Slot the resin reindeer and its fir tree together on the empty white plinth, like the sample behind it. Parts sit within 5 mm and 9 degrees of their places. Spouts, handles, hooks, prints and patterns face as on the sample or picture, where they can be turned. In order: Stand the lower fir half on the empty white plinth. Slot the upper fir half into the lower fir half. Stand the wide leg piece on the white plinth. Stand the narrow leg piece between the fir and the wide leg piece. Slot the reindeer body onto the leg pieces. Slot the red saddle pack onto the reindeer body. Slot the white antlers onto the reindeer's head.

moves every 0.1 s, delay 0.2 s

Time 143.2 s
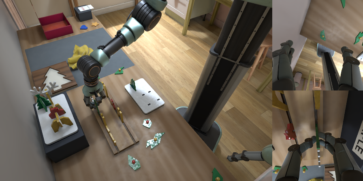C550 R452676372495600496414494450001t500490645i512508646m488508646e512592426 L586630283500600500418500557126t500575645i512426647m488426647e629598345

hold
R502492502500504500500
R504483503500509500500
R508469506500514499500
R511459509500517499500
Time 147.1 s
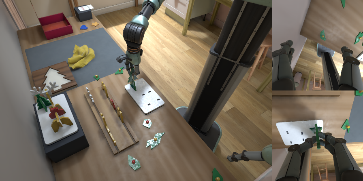C550 R496660410496600506447493584000t500491645i512508646m488508646e530583477 L586630283500600500418500557126t500575645i512426647m488426647e629597345

R501514501
R501511500
R501508500
R501506501
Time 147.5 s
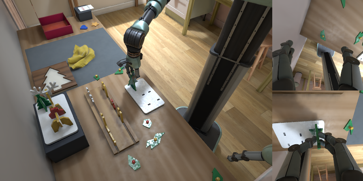C550 R496665410496600506447493584000t500491645i512508646m488508646e534586475 L586630283500600500418500557126t500575645i512426647m488426647e629597345

R501504501
hold
hold
hold
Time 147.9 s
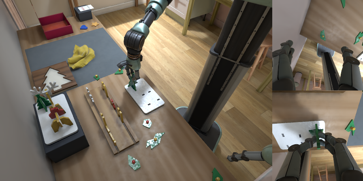C550 R496668410496600506447493584000t500491645i512508646m488509646e535587474 L586630283500600500418500557126t500575645i512426647m488426647e629597345

Rt500513494i500489495m500489495
Rt500501500i500499500m500499500
Rt500499500i500501500m500501500
Rt500498500i500503500m500503500
Rt500497499i500504499m500504499
Rt500495500i500506500m500505500
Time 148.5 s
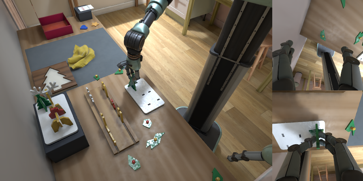C550 R497668410496600506447493584004t500489645i512510647m488510647e535587474 L586630283500600500418500557126t500575645i512426647m488426647e629597345

Rt500495500
hold
Ri500501500
Rm500501500
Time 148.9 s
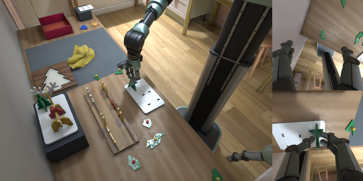C550 R497668410496600506447493584014t500484645i512515647m488515647e536587474 L586630283500600500418500557126t500575645i512426647m488426647e629597345

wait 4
R501492500
R501484500
R501471500
R502465499
R505475493499499500500
